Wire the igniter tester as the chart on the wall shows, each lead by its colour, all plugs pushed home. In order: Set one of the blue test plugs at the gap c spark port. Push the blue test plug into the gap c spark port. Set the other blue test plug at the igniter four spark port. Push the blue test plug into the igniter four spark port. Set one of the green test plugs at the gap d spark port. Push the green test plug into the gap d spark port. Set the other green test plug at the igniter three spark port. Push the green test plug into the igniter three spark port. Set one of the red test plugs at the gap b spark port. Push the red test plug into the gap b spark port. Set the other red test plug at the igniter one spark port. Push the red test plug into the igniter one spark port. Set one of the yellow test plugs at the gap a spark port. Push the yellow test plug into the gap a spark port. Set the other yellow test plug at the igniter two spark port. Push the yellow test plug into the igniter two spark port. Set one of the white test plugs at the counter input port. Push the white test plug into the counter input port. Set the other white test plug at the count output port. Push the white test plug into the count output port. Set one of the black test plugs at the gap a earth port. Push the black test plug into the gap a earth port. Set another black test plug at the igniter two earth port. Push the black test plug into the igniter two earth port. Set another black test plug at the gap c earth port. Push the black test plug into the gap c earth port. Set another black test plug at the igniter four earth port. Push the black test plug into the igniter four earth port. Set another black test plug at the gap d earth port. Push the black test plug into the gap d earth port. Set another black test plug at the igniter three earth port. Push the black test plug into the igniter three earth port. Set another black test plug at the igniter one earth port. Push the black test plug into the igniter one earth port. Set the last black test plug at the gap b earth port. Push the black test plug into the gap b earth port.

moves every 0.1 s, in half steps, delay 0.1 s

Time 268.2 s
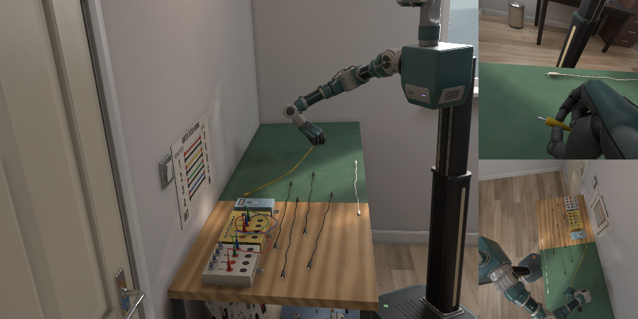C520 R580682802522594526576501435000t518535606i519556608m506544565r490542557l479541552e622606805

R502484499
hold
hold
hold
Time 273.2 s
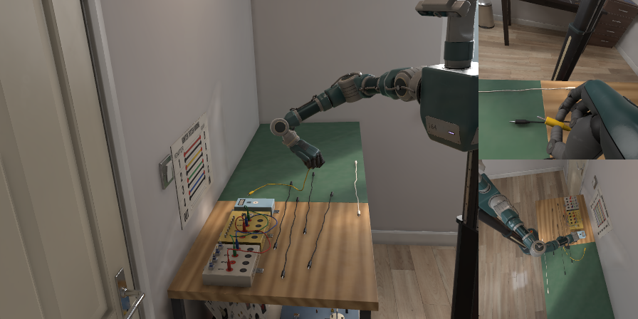C520 R559673691522594526575500434000t518535606i519556608m506544565r490542558l479541552e600595697

R504546499e499554498
R504548499e499556498
R504544499e499550498
R504538499e499546498
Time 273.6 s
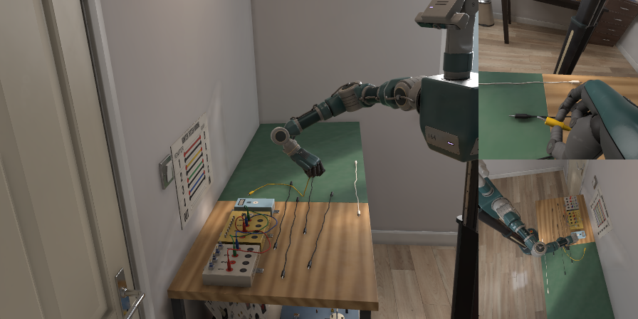C520 R559682691522594526575500434000t518535606i519556608m506544565r490542558l479541552e601605697

R503536497e499542498
R503534497e497540499
R502528499e498534501
R502516499e499522503
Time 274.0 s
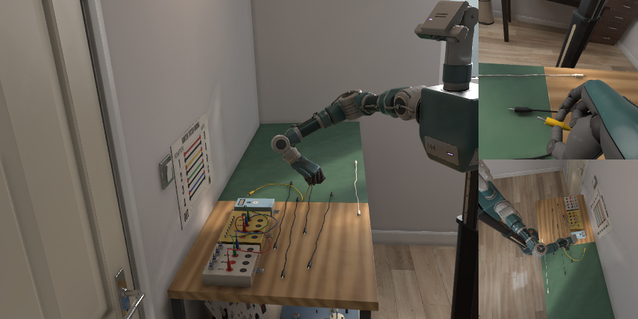C520 R559689691522594526575500434000t518535606i519556608m506544565r490542558l479541552e600613697

Re503510501
R504496499
hold
hold
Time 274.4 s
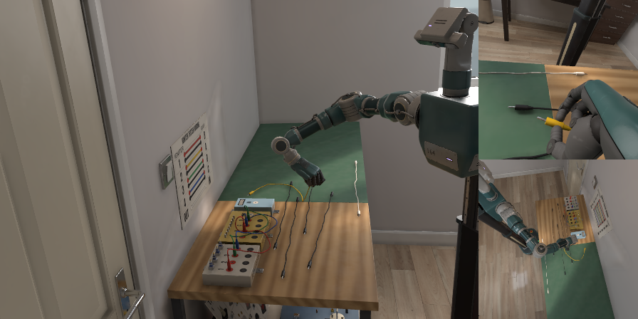C520 R559690691522594526575500434000t518535606i519556608m506544565r490542558l479541552e600613697

hold
hold
Re506520498
hold
R500498494498502501500e507524497
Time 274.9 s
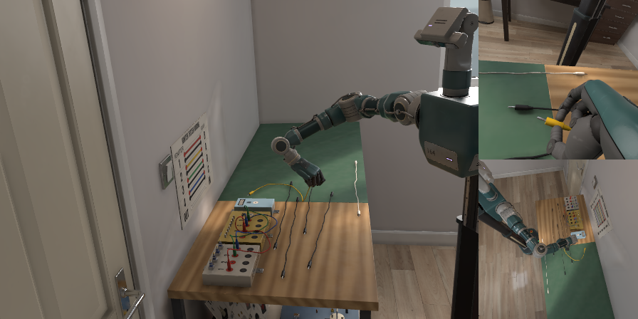C520 R559690691522594526575500434000t518535606i519556608m506544565r490542558l479541552e601615697

R488492479496506506500e503518497
R476488460491512510500e499512496
R463482446487520516500
R457480437484524519500
